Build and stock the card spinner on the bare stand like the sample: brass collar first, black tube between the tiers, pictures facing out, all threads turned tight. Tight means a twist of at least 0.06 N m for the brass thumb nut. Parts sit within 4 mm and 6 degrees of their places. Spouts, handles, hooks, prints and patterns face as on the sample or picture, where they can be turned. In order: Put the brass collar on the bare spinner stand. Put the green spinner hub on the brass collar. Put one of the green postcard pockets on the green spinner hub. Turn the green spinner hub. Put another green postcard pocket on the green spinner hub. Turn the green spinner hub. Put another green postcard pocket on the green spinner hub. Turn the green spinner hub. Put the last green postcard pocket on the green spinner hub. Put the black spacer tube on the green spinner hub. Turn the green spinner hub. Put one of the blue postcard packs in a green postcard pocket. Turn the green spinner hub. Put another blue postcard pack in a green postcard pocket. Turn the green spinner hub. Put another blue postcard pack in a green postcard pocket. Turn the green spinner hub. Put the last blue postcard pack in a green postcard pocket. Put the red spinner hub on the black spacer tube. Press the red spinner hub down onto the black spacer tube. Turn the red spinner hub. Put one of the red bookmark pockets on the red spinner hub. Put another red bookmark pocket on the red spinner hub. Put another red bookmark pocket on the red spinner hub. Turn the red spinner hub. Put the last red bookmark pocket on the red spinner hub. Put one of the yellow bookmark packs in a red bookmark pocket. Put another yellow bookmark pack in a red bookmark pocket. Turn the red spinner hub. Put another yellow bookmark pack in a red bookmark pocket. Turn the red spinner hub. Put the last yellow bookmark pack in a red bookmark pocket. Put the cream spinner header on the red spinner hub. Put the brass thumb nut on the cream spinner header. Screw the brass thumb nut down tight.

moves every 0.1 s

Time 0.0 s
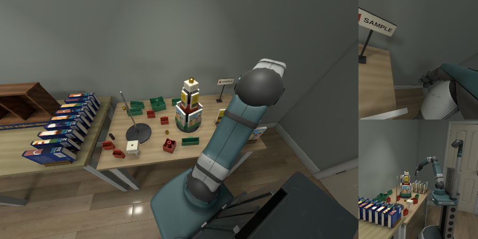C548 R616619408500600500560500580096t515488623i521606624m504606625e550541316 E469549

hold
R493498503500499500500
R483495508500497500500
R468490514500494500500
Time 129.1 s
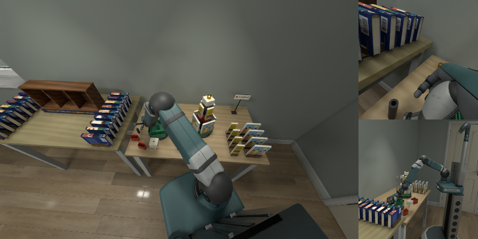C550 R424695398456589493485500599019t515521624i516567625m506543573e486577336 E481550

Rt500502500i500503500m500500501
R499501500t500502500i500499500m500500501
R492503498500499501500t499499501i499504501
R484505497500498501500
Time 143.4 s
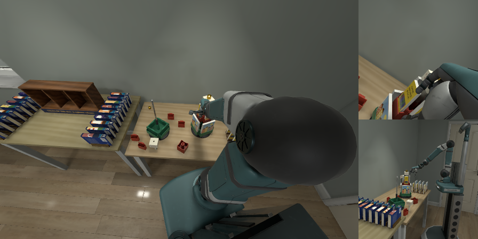C550 R537630379495597523516478596031t515515624i516578625m506543574e534530272 E481550

R562480502498498479500
R564490512497497479500
R564499518496497480500
R563511521496497481500
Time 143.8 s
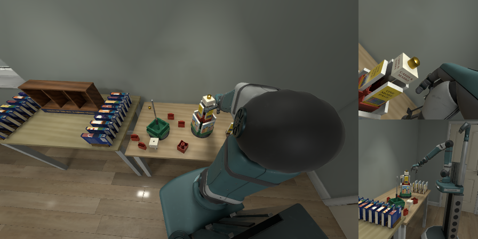C550 R563627384522596519506479598031t515515624i516578625m506543574e534530275 E481550

R560522522496496482500
R555534520495496483500
R549543517495495485500
R541551512496495486500
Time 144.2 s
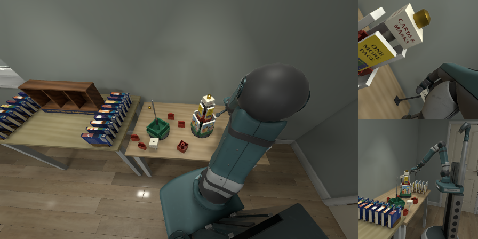C550 R584641392542590515495486599031t515515624i516578625m506543574e542532296 E481550

R534556507496495487500
R525554501496495489500
R516547498497495491500
R509535496498497494500
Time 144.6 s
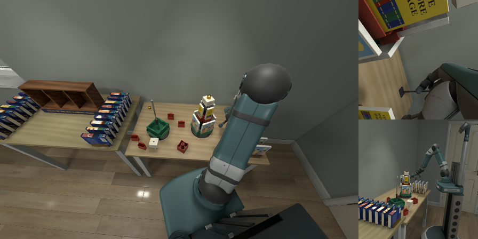C550 R593662393553584514487492599031t515515624i516578625m506543574e552541315 E481550

R505524497499498496500
R502512498
R501504499
hold
hold
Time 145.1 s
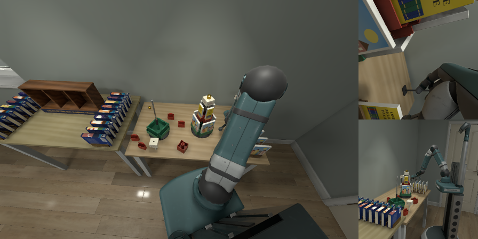C550 R594666392555582514485493599031t515515624i516578625m506543574e555545320 E481550

B499500500
B492500500
B478500500
B463500500
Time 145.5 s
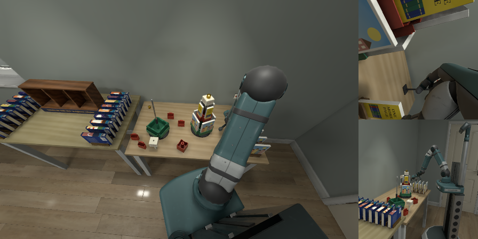C550 R595667391555582514485493599031t515515624i516578625m506543574e556545319 E481550

B450500501
B442500501
B440500501
B443500501
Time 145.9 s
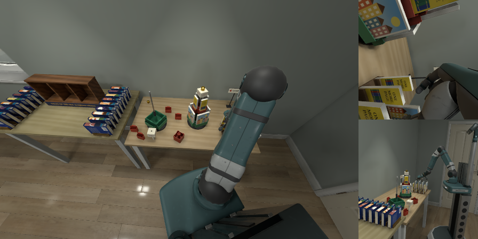C550 R594666392555582514485493599031t515515624i516578625m506543574e555545320 E481550

B450500501
B461500500
B476500500
hold
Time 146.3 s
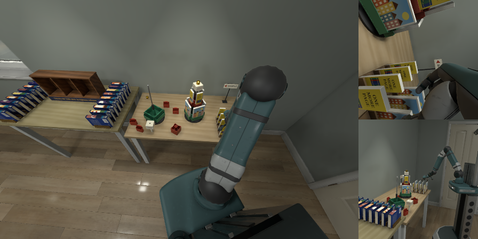C550 R594666392555582515485492599031t515515624i516578625m506543574e555545321 E481550

hold
hold
hold
hold
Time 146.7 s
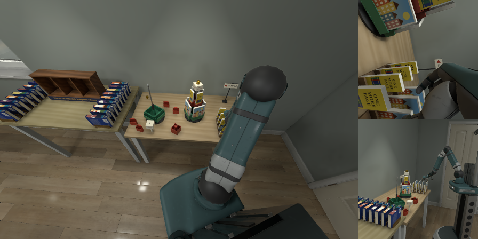C550 R594666392555582514485493599031t515515624i516578625m506543574e555545320 E481550

hold
Ri499500500
Rt500499500i500502500m500500502
Rt500492501i501510501m499502515
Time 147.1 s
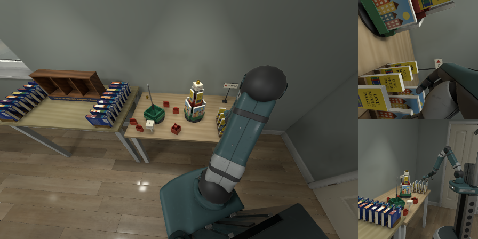C550 R594666392555582514485493599031t515515624i515579625m506543574e555545320 E481550

Rt500482501i504520501m498515537
Rt500477499i505520500m498547546
Rt500482497i504515497m499558532
Rm500540512
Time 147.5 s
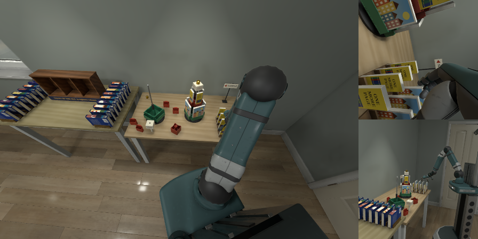C550 R594666392555582514485493599085t515492624i520601626m504585625e555545320 E481550

Rm500521501
Rm500509500
Rt500499500
Rm500502499
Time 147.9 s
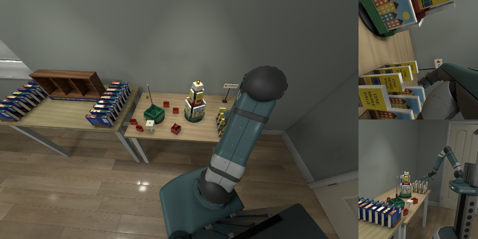C550 R594666392555582514485493599096t515488623i520601626m504606626e555545320 E481550

R502500500t500513502i501496500m500493500
R511501499500502500500t500517502i501491500m500488500
R524502497500505500500t500514501m500488500
R539502495500508500500t500510499i500495498m500489499
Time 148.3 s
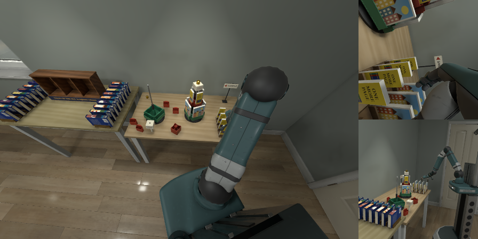C550 R599667391555582512489493599076t515503625i521592627m504595626e557545320 E481550

R549502495500509500500t500510500i500493499m500488500
R549503495500509500500t500513500i500490500m500488500
R542503495500507499500t500512500i500488500m500488500
R531502496500505499500t500510500i500489500m500488500
